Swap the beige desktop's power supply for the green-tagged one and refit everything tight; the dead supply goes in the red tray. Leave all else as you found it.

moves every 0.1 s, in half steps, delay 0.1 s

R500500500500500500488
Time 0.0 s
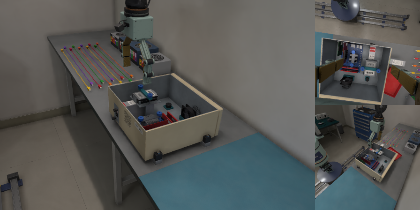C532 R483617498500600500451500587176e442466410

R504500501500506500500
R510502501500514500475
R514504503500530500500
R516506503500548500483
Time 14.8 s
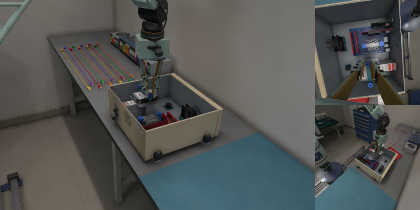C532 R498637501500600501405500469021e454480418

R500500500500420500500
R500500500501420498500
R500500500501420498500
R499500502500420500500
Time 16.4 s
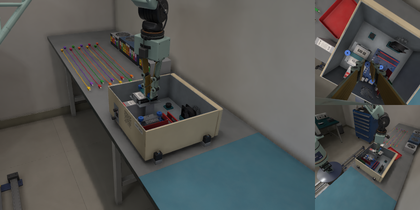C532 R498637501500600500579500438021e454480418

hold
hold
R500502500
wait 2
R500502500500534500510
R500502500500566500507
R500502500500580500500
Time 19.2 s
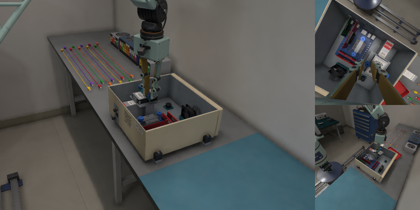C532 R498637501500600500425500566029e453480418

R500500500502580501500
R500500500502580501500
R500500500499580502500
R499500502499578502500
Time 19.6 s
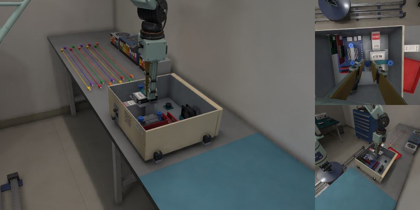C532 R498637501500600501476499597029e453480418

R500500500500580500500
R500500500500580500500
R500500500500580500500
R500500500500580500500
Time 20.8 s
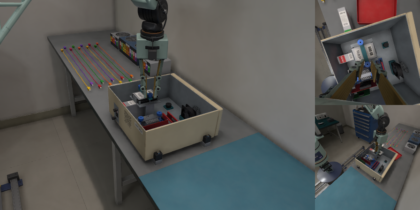C532 R498637501500600500600500500029e454480418

R500500500500526500500
R500500500500462500500
R500500500500426500500
R500500500500418500500
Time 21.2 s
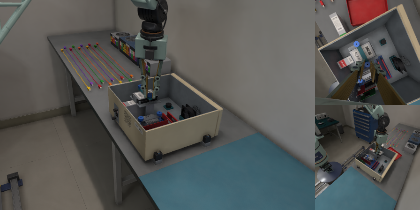C532 R498637501500600501600500497022e454480418

R500500500500418500500
R500500500500420500492
R500500500500420500500
R500500500501420498500
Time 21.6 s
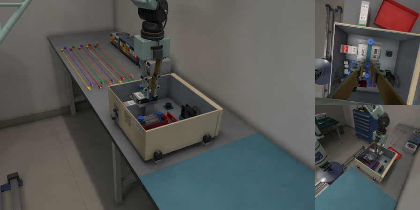C532 R498637501500600501584500555022e454480418

R500500500501420498500
R500500500499420497500
R500500500498420499500
R500500500500420500500
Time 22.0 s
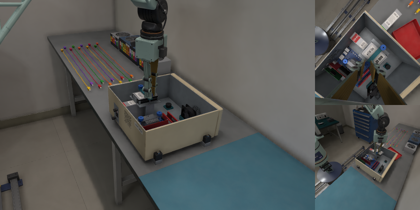C532 R498637501500600500537499593022e453480418

R500500500500420500500
R500500500500420500500
R500500500501420498500
R502500501501420498500
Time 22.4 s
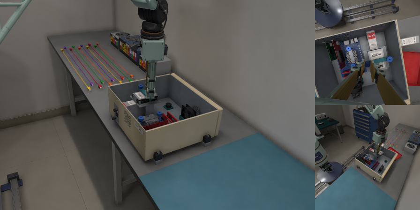C532 R498637501500600501478499598022e454480418

R500500500500420500500
R502500501498420499500
R500500500499420497500
R500500500501418498500
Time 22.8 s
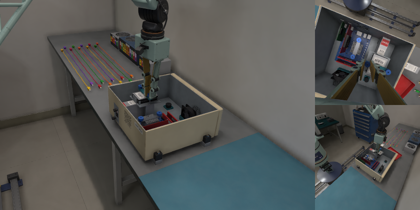C532 R498637501500600500427500568022e454481418

R500500500500420500500
R500500500500420500500
R500500500500420500500
R500500500500420500500
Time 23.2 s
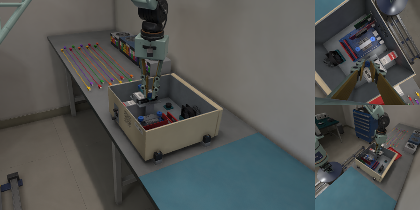C532 R498637501500600501401500514022e454480418

R499500502500420500500
R499500502501420498500
R500500500501420498500
R500500500501420498500
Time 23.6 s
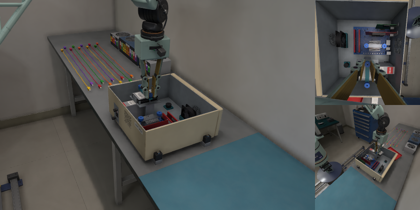C532 R498637501500600500411500455021e454481418

R500500500500420500500
R499500502500420500500
R500500500500420500500
R500500500500420500500
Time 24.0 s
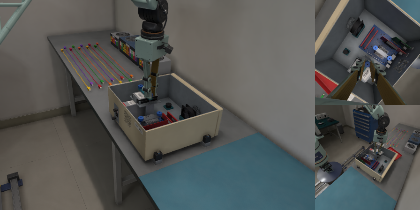C532 R498637501500600500452500412021e454481418

R500500500501420498500
R500498500501420498500
R498498499500420500500
R500496500500420500500
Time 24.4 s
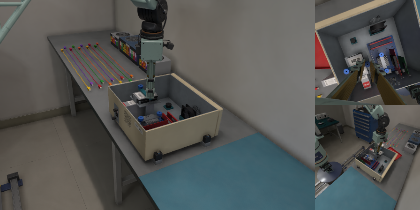C532 R498637501500600501511501401021e453480418

R500494500500420500500
R500492500500420500500
R500492500500420500500
R500490500500442500500
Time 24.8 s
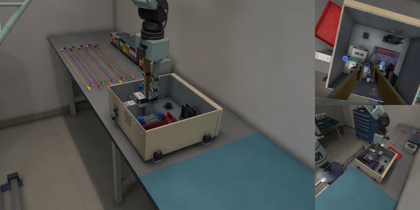C532 R498637501500600501565501424021e454480418

R500490500501474498500
hold
hold
R500500500
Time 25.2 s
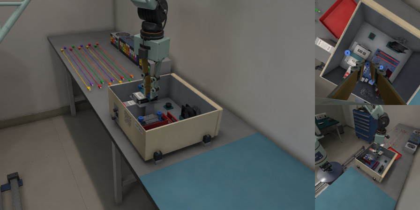C532 R498637501500600501579500438021e453480418

R500500500500500500500
hold
hold
R500496500500532500510
R500494500500564500506
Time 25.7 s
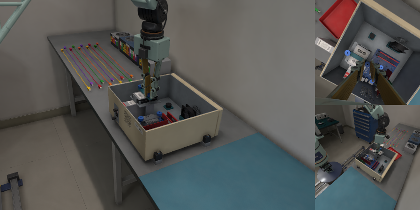C532 R498637501500600501577500436021e454480418

R500492500499578502500
R500492500499580502500
R499498497500580500500
R498502499500580500500
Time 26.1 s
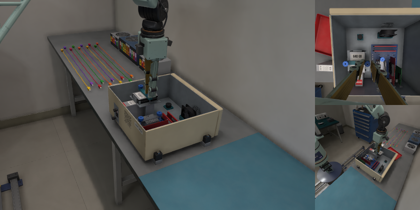C532 R498636501500600501529501404028e454480418

R500500500500580500500
R502502501500580500500
R500502500499580502500
R498502499499580502500
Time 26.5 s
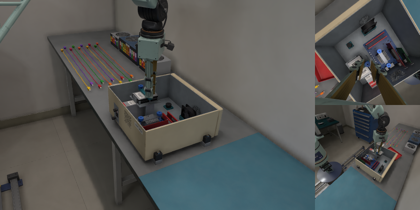C532 R498636501500600501470501405028e453480418

R500502500500580500500
R500500500500580500500
R500498500500580500500
R500500500500580500500
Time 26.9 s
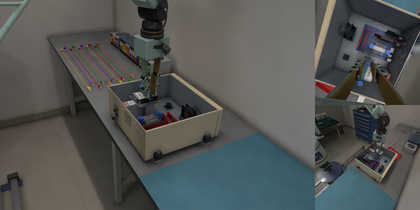C532 R498636501500600501421500439028e453480418

R500502500500580500500
R500502500500580500500
R500500500500580500500
R498500499500580500500
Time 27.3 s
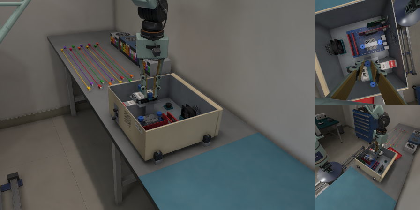C532 R498637501500600500400500495028e453480418

R500500500500580500500
R500502500499580502500
R500500500501580503500
R500500500502580501500
